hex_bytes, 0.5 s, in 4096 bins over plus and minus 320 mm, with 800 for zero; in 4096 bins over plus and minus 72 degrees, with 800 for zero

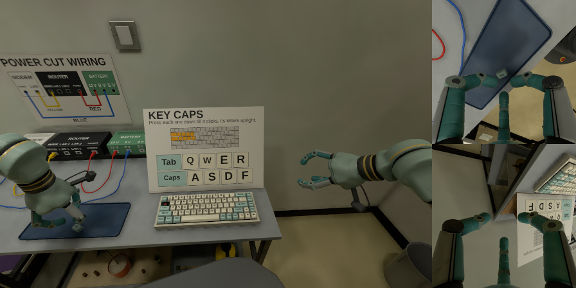R 285 405 382, -44 71 55, -84 -54 2, 56, tips 0 -36 147, 31 18 147, -31 18 146. L -408 473 276, -1 100 2, 93 1 -36, 25, tips 0 20 133, 17 -10 133, -18 -10 133. Base. Camera 535, 0 60 80, 100 0 0

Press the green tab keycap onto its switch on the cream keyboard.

8008008008008008009BA8008008008008008008008008007FE7FE8007F77F67FED37800800800800800800800800800800800800
